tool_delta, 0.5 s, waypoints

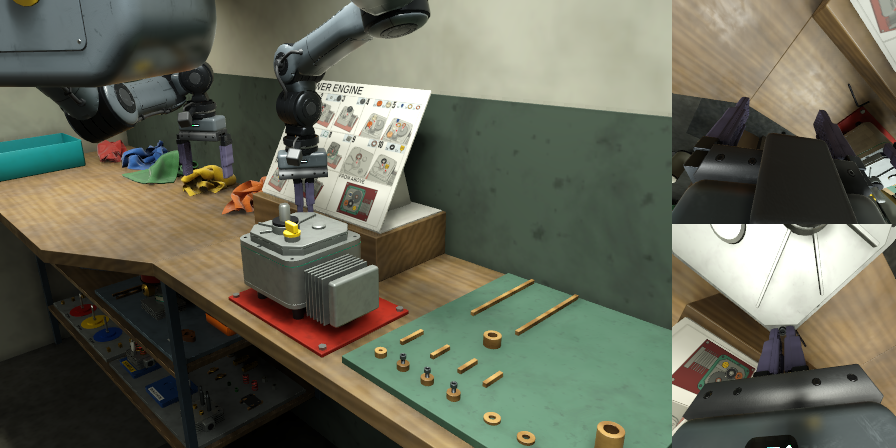R -76 376 1120, 0 100 0, -100 0 -9, 9. L -304 328 1286, 0 100 0, 94 0 -34, 94. Base. Camera 521, -1 34 94, 100 4 0

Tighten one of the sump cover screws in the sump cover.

R502494500499500571501 L500500500 B500500500
